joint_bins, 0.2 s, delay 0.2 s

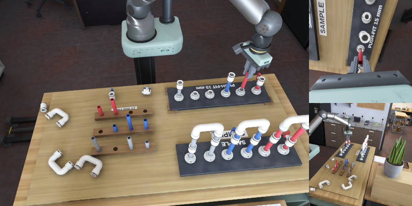R joints -42 37 2 81 -2 62 119, 472 411 143, 1 0 -100, -96 -27 -1, 13. Torso joints 528. Base. Camera 1077 14 803, -60 2 -80, 8 100 -4

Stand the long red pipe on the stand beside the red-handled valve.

128 128 128 128 128 128 128 0 128 128 128 128
